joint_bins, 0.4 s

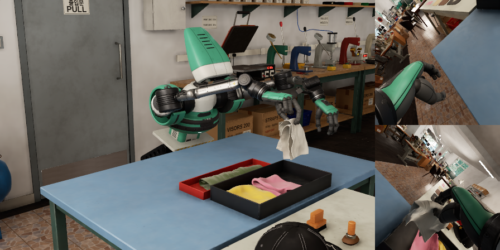R joints 128 38 -91 68 74 -45 19, 803 -198 207, 47 0 -88, 85 28 45, 1, tips 15 43 122, 23 59 124, 6 58 124, -10 43 56, -22 42 51. L joints 132 49 -104 88 85 -62 35, 681 219 83, 0 -1 -100, -99 12 0, 42, tips 15 -18 125, 24 -75 126, 6 -76 126, -10 -40 66, -21 -39 60. Torso joints 99. Base. Camera 1668 -1438 555, -73 64 -23, 66 75 -1

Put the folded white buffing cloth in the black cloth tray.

117 123 127 112 87 154 170 0 128 128 128 128 128 128 128 128 128 128 128 128 128 128 128 128 128 128 129 128 128 128 112 128 128 128 128 128 128 128 128 128 128 128 128 128 128 128 128 128 128 128
